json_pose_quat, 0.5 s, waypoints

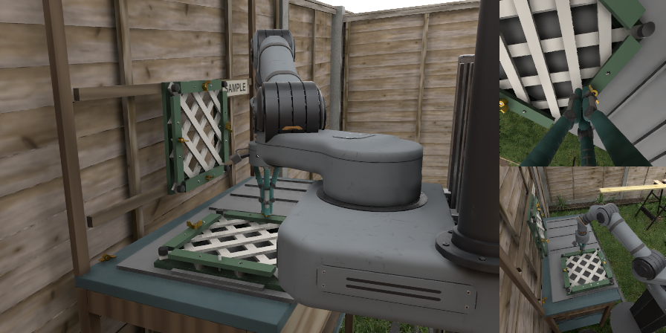R 369 -498 82, 0 -1 -100, 97 -23 0, 2. Base. Camera 27 612 476, 32 -92 -22, -94 -33 -1
{"arm": {"position": [0.369, -0.498, 0.082], "rotation": [0.002, 0.784, 0.621, -0.002], "gripper": 0.002}, "base": [0.000, 0.000, 0.000]}

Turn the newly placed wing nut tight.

{"arm": {"position": [0.400, -0.532, 0.081], "rotation": [-0.002, 0.681, 0.732, 0.002], "gripper": 0.000}}
